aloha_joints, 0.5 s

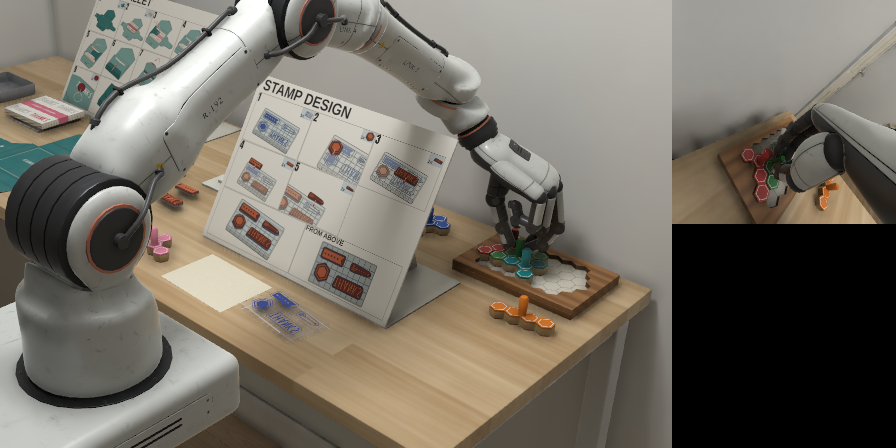R joints -3 57 66 -62 59 79, 828 -81 59, 1 -1 -100, 45 -89 1, 14, tips 21 49 176, 34 84 178, 9 84 178, -14 57 93, -30 56 84. Torso joints 595. Base. Camera -426 -792 802, 66 59 -46, 67 -74 2
[-0.044, 0.991, 1.144, -1.083, 1.025, 1.371, 0.10, 0.021, 0.049, 0.176, 0.034, 0.084, 0.178, 0.009, 0.084, 0.178, -0.014, 0.057, 0.093, -0.030, 0.056, 0.084, 0.595, 0.000, 0.000, 0.000]

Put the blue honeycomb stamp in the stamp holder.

[-0.090, 0.925, 1.118, -0.996, 1.084, 1.212, 0.14, 0.021, 0.046, 0.176, 0.034, 0.087, 0.177, 0.009, 0.087, 0.178, -0.014, 0.057, 0.093, -0.030, 0.055, 0.084, 0.595, 0.000, 0.000, 0.000]
